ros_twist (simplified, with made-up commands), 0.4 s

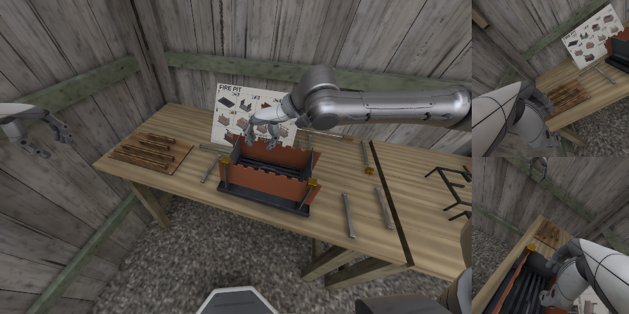R 541 -112 234, 0 2 -100, 51 86 2, 46, tips 14 20 134, 25 82 135, 7 82 135, -11 82 132. L 496 448 302, 0 0 -100, -97 26 0, 39, tips 14 -23 134, 25 -78 136, 6 -78 135, -11 -80 131. Base. Camera 135 -5 603, 69 -5 -72, -7 -100 0

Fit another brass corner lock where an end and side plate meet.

right_twist: {linear: {x: 0.029, y: -0.224, z: -0.027}, angular: {x: -0.01, y: 0.00, z: -0.24}}
right_gripper: {position: 0.046}
right_thumb: {thumb_x: 0.000, thumb_y: 0.000, thumb_z: 0.000}
right_index: {index_x: 0.000, index_y: 0.000, index_z: 0.000}
right_middle: {middle_x: 0.000, middle_y: 0.000, middle_z: 0.000}
right_ring: {ring_x: 0.000, ring_y: 0.000, ring_z: 0.000}
left_twist: {linear: {x: 0.000, y: 0.000, z: 0.000}, angular: {x: 0.00, y: 0.00, z: 0.00}}
left_gripper: {position: 0.039}
left_thumb: {thumb_x: 0.000, thumb_y: 0.000, thumb_z: 0.000}
left_index: {index_x: 0.000, index_y: 0.000, index_z: 0.000}
left_middle: {middle_x: 0.000, middle_y: 0.000, middle_z: 0.000}
left_ring: {ring_x: 0.000, ring_y: 0.000, ring_z: 0.000}
cmd_vel: {linear: {x: 0.000, y: 0.000}, angular: {z: 0.000}}
